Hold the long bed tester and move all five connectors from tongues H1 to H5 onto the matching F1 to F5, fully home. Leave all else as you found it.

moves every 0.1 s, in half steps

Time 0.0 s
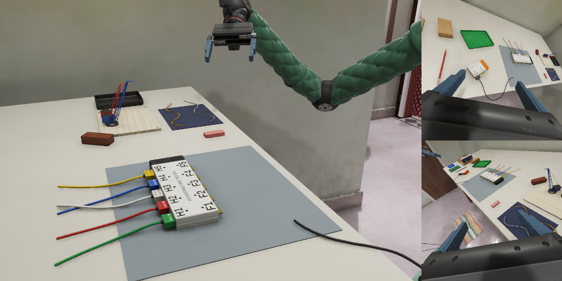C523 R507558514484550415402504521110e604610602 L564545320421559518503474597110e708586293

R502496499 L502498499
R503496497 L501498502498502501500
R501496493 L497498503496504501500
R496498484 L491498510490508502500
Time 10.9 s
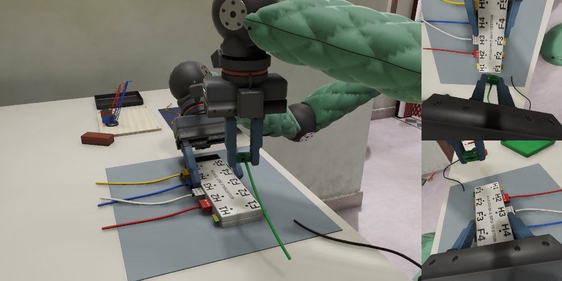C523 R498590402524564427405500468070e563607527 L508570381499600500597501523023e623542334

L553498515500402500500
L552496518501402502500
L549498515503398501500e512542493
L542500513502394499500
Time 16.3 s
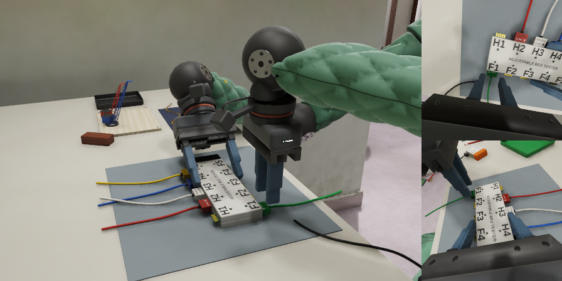C523 R498590402524564427405500469070e563607527 L517585384499600499475500597030e629547327

L488474492500564500500e488462509
L480488488500586500500e484456513
L474492484500600500500
L472498483500604500500
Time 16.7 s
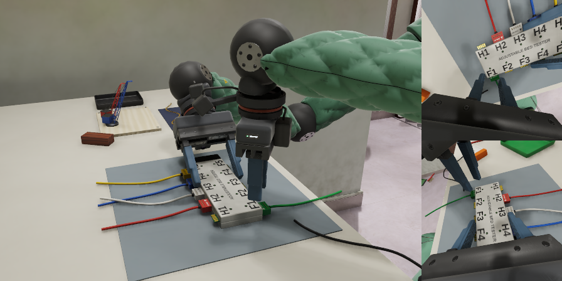C523 R498590402524564427405500469070e563607527 L512583381499600500538500593030e628539328

L469496482501604502500
L469496482501602502500
L468496480501604502500
L469496482500604500500
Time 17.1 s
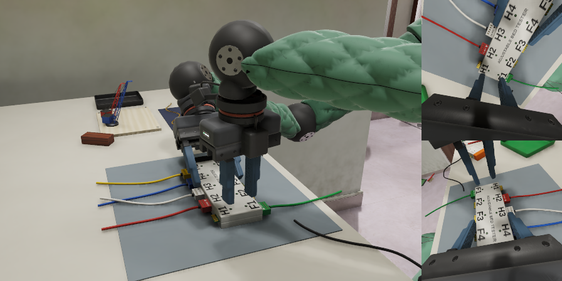C523 R498590402524564427405500469070e563607527 L505583378499600501587500550030e624536331

L469496482498600501500
L470496484499602503500
L473498485501604502500
L477498486500606500500
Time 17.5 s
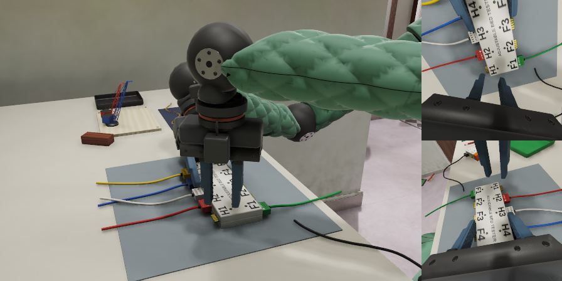C523 R498590402524564427405500469070e563607527 L498584374500600501595500470030e621534336

L482496492498608501500
L484498504499606503500
L487504520498598501500
L487510538498580501500
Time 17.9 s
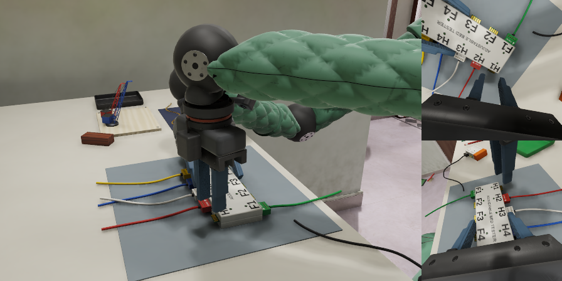C523 R498590402524564427405500469070e563607527 L494585376500600500550500414030e617532341

L487510548498556501500
L488510546500532500500
L491508536500514500500
L495504519
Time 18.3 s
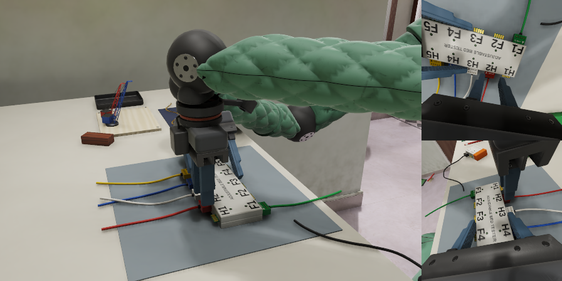C523 R498590402524564427405500469070e563607527 L491587385501600500531500405030e614533348

hold
R504498499
hold
hold
L503500501
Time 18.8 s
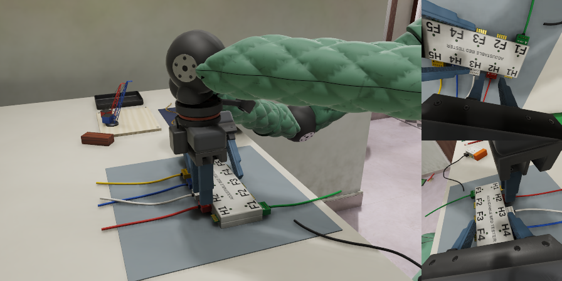C523 R498590402524564427405500469070e563607527 L491587386500600500531500405030e613533349

L503506501
L503516501
L502522499
L502524499
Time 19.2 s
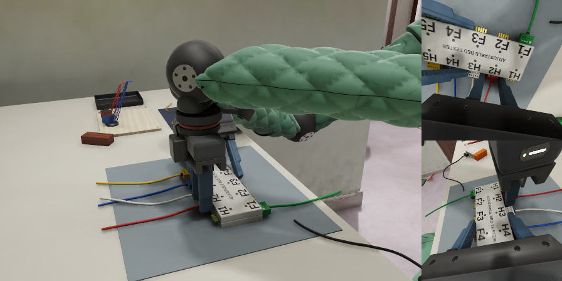C523 R498590402524564427405500469070e563607527 L491592386500600500531500405030e613535349

L503518501
L504510500
L504502499501500502470
hold
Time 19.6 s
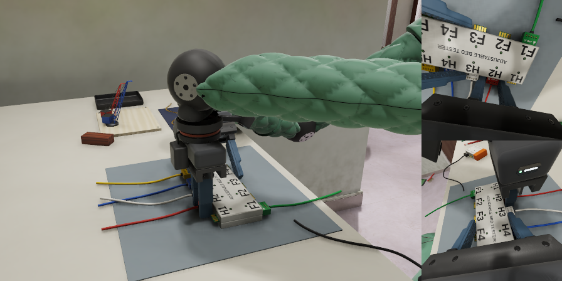C523 R498590402524564427405500469070e563607527 L491594386500600500531500405023e613537349

hold
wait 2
L497496499
L490496497
L483496494500500500500
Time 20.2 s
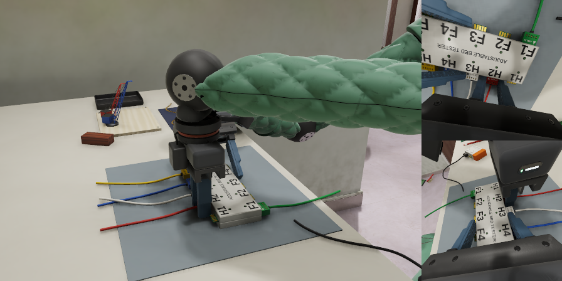C523 R498590402523564427405500470070e563607527 L490594386500600500531500405023e613537350

L477496492
L479494491
L488486492
L498464490
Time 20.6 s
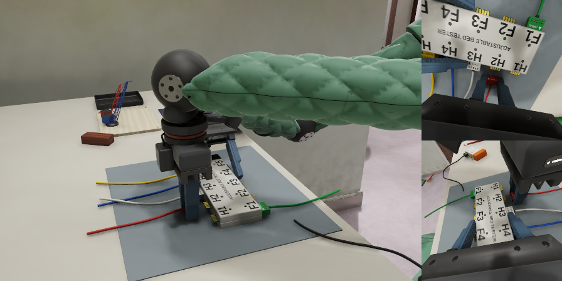C523 R498590402523564427405500469070e563607527 L485593384500600500531500405023e610536355

L506442489500496500500
L512426487500482500500
L519420488500466500500
L531424492500442500500
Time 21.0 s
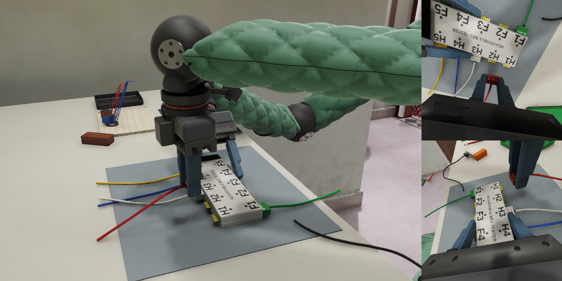C523 R498590402524564427405500469070e563607527 L487580382500600500543500410023e611529352

L540432497500420500500
L547456505500408500500
L549478510500406500500e516514474
L551490514500404500500
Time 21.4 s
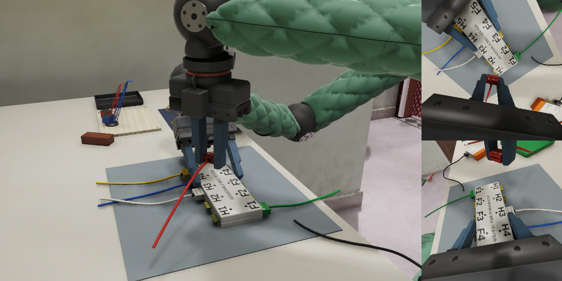C523 R498590402524564427405500469070e563607527 L496570382500600499588500452023e617526342

L552496516503404501500
R503498501 L554498517503400501500
L556498516502400499500
L554496517500400500500
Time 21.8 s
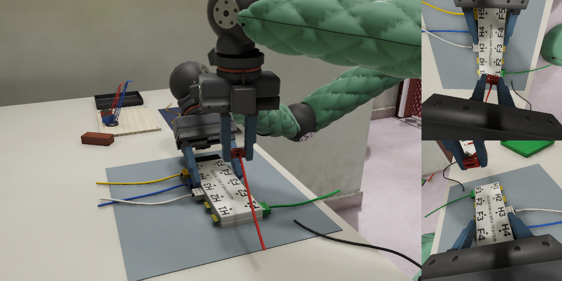C523 R498590402524564427405500469070e563607527 L506570386499600500598501521023e622528334

L552496516500402500500
L552496516502402499500
L549496515502400499500
L542498513500396500500
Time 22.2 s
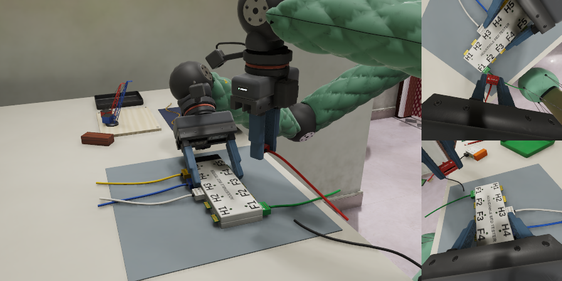C523 R498590402524564427405500469070e563607527 L517570389499600500560501580023e627530327

R502498499 L529504512500396500500
L515514516503396501500e493534509
L504532516503410501500e487540516
L495554515500428500500
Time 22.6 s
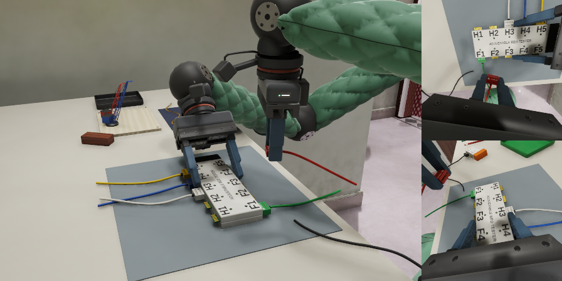C523 R498590402524564427405500469070e563606527 L520572392499600500499500600023e628534327

L493570514500452500500
L492572512500474500500
L496566506501490502500
L499548503
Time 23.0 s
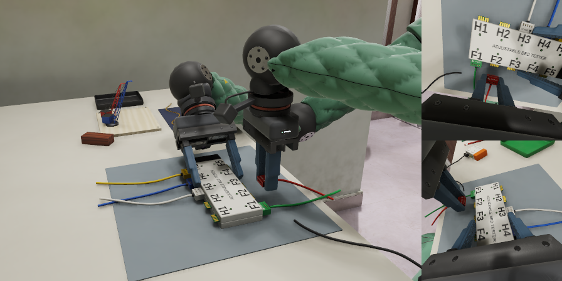C523 R498590402524564427405500469070e563607527 L518589394499600500469500595023e627542329

L500530500
L497516499500500500500
L497508497
L497500497
